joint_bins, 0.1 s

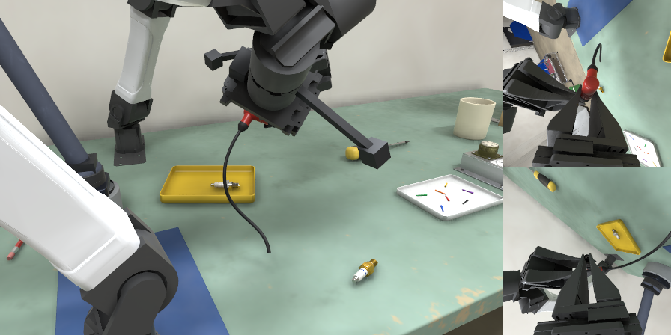R joints 13 -31 132 44 41 -105, 298 -139 973, 19 82 -53, -62 -32 -72, 8. L joints 45 25 76 52 46 20, 273 -97 975, -26 -73 -64, 48 48 -74, 19. Camera 107 -576 1124, 26 87 -41, 96 -29 0

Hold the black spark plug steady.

128 129 127 130 128 127 14 129 128 127 129 130 127 49
